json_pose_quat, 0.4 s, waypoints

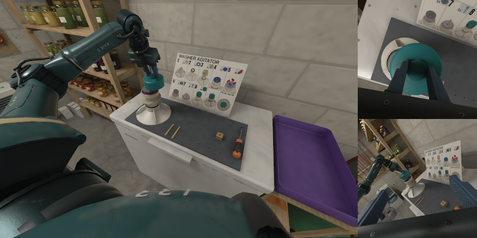R 402 -224 1223, 50 86 -7, 80 -49 -36, 110. L 531 408 1111, 38 4 -93, 12 -99 0, 34. Camera 102 39 1355, 63 34 -70, 47 -88 0
{"right": {"position": [0.402, -0.224, 1.223], "rotation": [0.442, -0.689, -0.243, -0.521], "gripper": 0.110}, "left": {"position": [0.531, 0.408, 1.111], "rotation": [0.010, -0.980, -0.057, -0.192], "gripper": 0.034}}

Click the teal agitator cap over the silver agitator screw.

{"right": {"position": [0.401, -0.224, 1.223]}, "left": {"position": [0.519, 0.438, 1.084], "rotation": [0.014, -0.976, -0.056, -0.208], "gripper": 0.025}}
